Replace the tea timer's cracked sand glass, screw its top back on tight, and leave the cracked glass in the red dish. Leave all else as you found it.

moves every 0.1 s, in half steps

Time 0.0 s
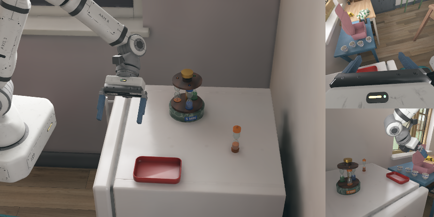C537 R463745554484556419403506523110e403651593

hold
R500506500501502498500
R500516500502506491500
R511512516504516476500
R528494538504532457500
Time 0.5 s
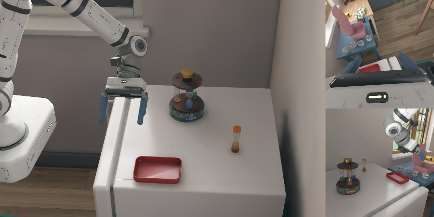C537 R465747556485560422407518532110e404652593

R541486557508548440500
R548492565511558428500
R552500570512566426500
R552502572512570428460
R552502572512574432500
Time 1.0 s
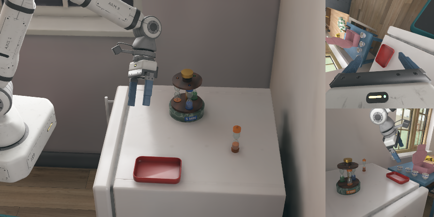C537 R477746573488576436458555573110e406653596

R552502570513578438500
R552502570516580441500
R554502572517582443500
R552500572516586447500
R552502572518588453500
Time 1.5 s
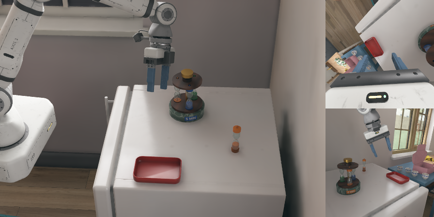C537 R492746595491591459557538573070e413656599

R552502570519590457500
R552500570518592461500
R552500572520592467500
R552502572521594471500
R552502570522596475500
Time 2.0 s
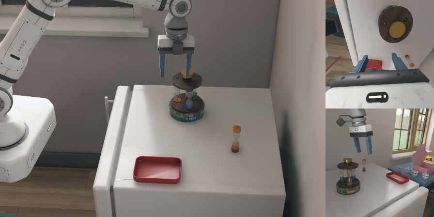C537 R506746615496598483600504502070e421662602

R552502572524596481500
R554502570523584485500
R550504567518564491500
R538510552511538495500
R521518529504516499500
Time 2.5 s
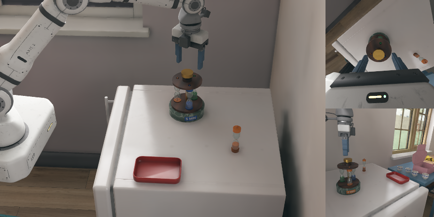C537 R518748632500600500584500446070e430670606

R507516510
hold
hold
hold
R499502498
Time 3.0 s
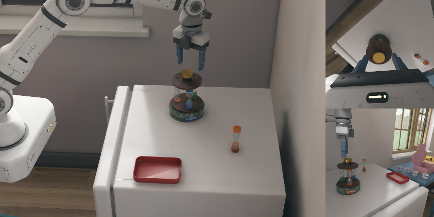C537 R518750633500600500584500445070e432671607

R497510497
R492518494
R490528493
R489534491
R489530491
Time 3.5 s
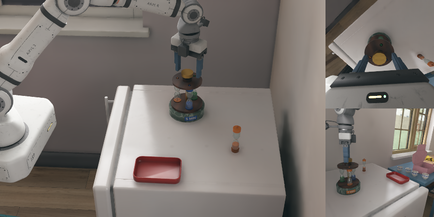C537 R516757631500600500584500445070e431671606

R490522493
R494512495
R498504499
hold
R500498500500500500460
R500498500500500500460
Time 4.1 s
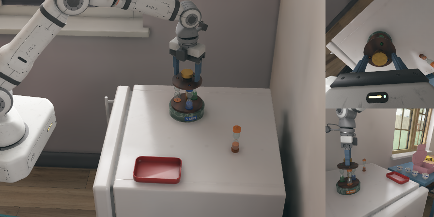C537 R515759630500600500584500445070e431671606

R500500500500500500460
hold
R500500500500500500469
hold
hold
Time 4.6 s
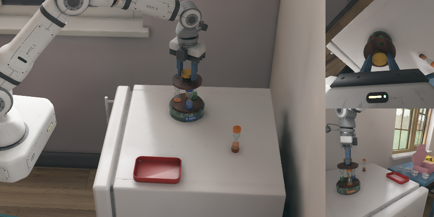C537 R515759630500600500584500445041e431671606

hold
hold
hold
R500508500500486500500
R500516500500470500500
R500516500500444500500
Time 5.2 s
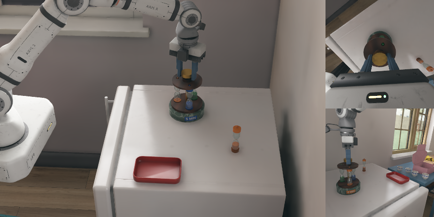C537 R515759630500600500589500454041e431671606

R500516500500420500500
R500516500500402500500
R500516500500394500500
R500514500500392500500
R500512500501390502500
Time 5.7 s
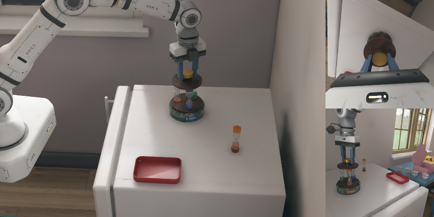C537 R516759630500600500587500549041e431671606

R498512501501390502500
R498510501501392502500
R498508501501392502500
R498506501501390502500
R496504501501390502500
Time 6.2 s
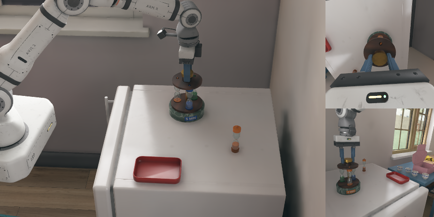C537 R516759631501600500515500599041e431671606

R496502501501390502500
R496502499499390502500
R498500499499390502500
R498500499499392502500
R498498499499392502500
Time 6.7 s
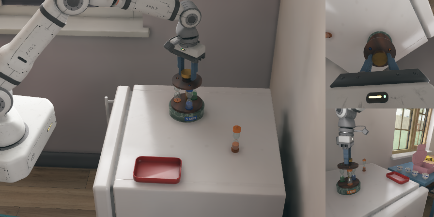C537 R516759631501600501417500556041e431671606

R498498499498392501500
R498498499498392501500
R498498499498392501500
R499498498498392501500
R499498498498392501500
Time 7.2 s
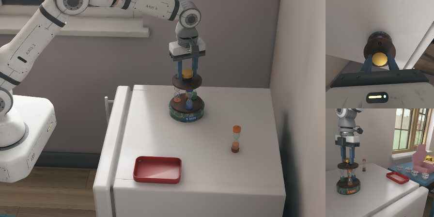C537 R515759631500600501409500460041e431670606

R499498498498392501500
R499498498498392501500
R499498498498392501500
R499498498498398501500
R499498498500410500500
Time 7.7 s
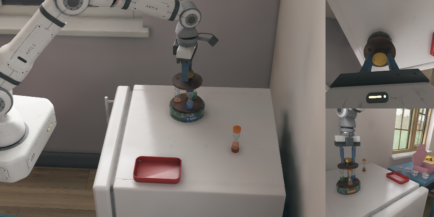C537 R515759630500600501474501403041e431670606

R500498500500434500500
R500498500500458500510
R500498500500480500500
R498500501500494500500
hold
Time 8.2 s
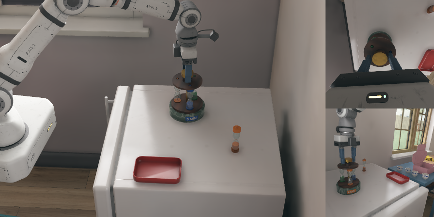C537 R515759630500600500510500401051e431670606

R500500500500502500500
R500500500500514500500
R500500500500530500500
R500498500500554500500
R500498500500578500500
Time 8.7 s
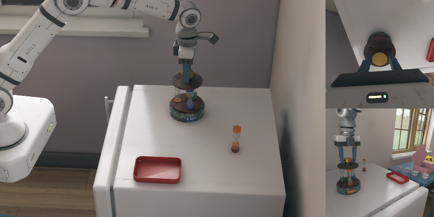C537 R515759630500600501479500402051e431670606

R500500500498594501500
R500500500498602501500
R500500500500606500500
R498500501500608500500
R500500500500608500500
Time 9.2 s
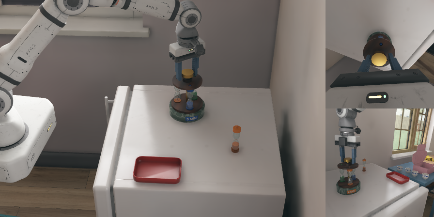C537 R515759630500600500407500463051e431670606

R500500500499608498500
R500500500499608498500
R498498501500606500500
R500500500501606502500
R500500500500608500500
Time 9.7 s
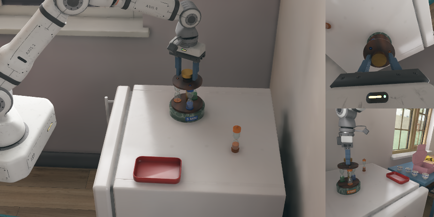C537 R515759630500600500419500559051e431670606

R500500500500608500500
R500498500500608500500
R500500500500608500500
R500500500500606500500
R500498500500606500500
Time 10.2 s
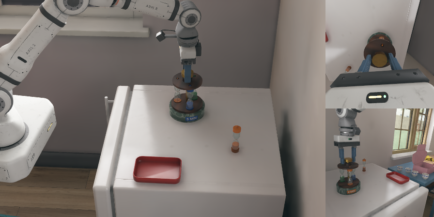C537 R515759630500600500506500600051e431670606

R500498500500608500500
R500500500500608500500
R500500500500606500500
R500500500500606500500
R500500500500608500500
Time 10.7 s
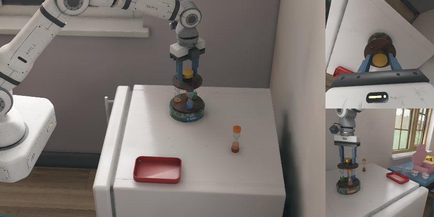C537 R516759630500600500588500548051e431671606

R500500500500608500500
R500498500500608500500
R500498500500608500500
R498500501500606500500
R498500501498598501500
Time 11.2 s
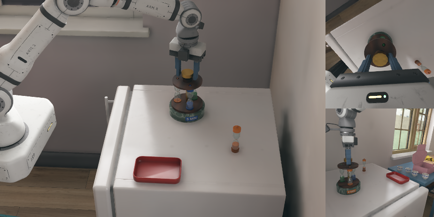C537 R515759630500600500587501451051e431671606

R500500500498588501500
R500500500499566498500
R499500498499542498500
R500498500500520500500
hold
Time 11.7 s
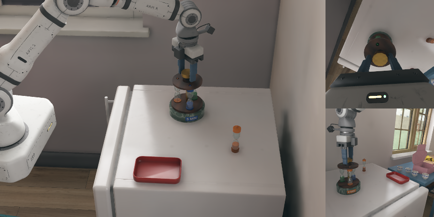C537 R516759630500600500558500419051e431671606

R500500500
R498500499500500500479
hold
hold
hold
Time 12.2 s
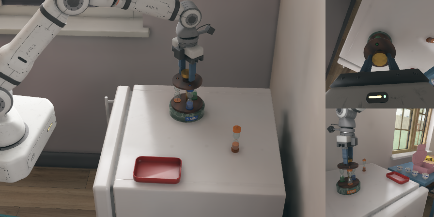C537 R515759630500600500558500419041e431671606

hold
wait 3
R501498502500486500500
R500498500500470500500
R500498500500444500500
R500498500500420500500
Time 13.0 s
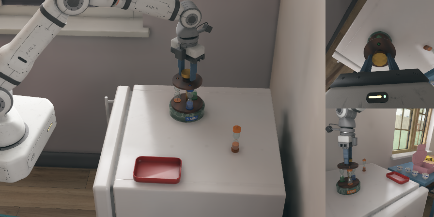C537 R516759630500600500575500434041e431671606

R500498500500404500500
R500498500500398500500
R500498500500394500500
R498498501501392502500
R498498501501392502500
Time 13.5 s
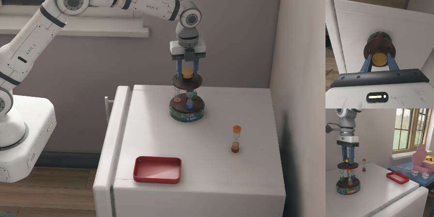C537 R516759630500600500597500524041e431671606

R498498501501392502500
R498498501501392502500
R498498501501394502500
R498498501501394502500
R498498501501392502500
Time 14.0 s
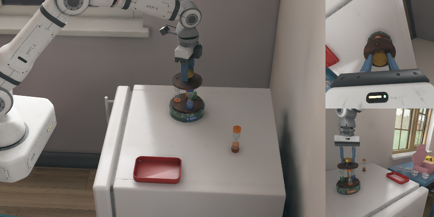C537 R516759630501600500532500595041e431670606

R498498501499392502500
R498498501499392502500
R496498499499392502500
R496498499498392501500
R498498499498394501500
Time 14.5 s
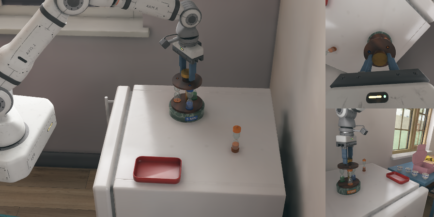C537 R516759631500600500444500583041e431670606

R498498499498394501500
R499498498498392501500
R499498498498392501500
R499498498498392501500
R499498498500392500500
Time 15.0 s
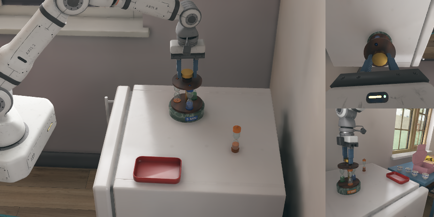C537 R515759631500600500401500487041e431670606

R499498498500392500500
R500498500500392500500
R500498500500394500500
R500498500500394500500
R500498500500400500500
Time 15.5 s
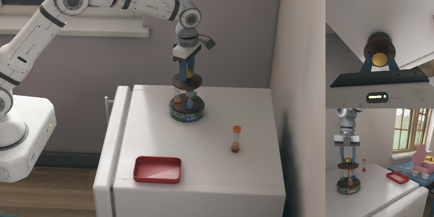C537 R515759630500600500458500409041e431670606

R500498500500410500500
R500498500500434500500
R500498500500458500510
R500498500500480500509
hold
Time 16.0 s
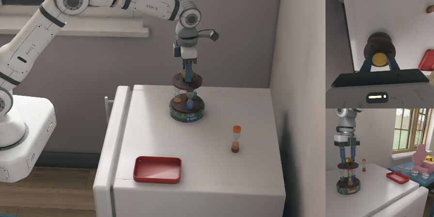C537 R516758630500600500510500400048e431670606

hold
R498500501500502500500
R498500501500514500500
R500500500500530500500
R500500500500554500500
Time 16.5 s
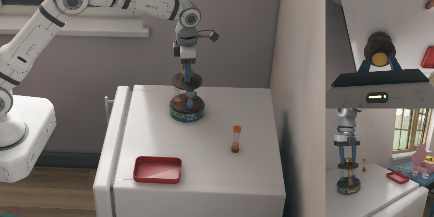C537 R515758630500600500503500400050e431670606

R500500500500578500500
R500500500500594500500
R500500500500604500500
R500500500500608500500
R500498500500606500500
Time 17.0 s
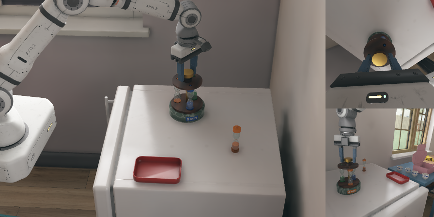C537 R515759630500600500429500429050e431670606

R500498500500606500500
R500500500500608500500
R500500500500608500500
R500500500500608500500
R500500500500606500500
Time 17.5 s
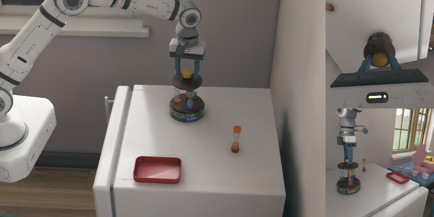C537 R516758630500600500403500522050e431670606

R498500501500606500500
R498498501500608500500
R500498500500608500500
R500500500500608500500
R500500500500606500500
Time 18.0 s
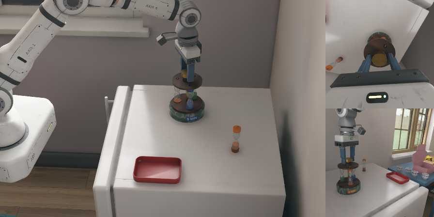C537 R516758630500600500477500597050e431670606

R500500500500606500500
R500500500500608500500
R500500500500608500500
R500498500500608500500
R500498500500608500500
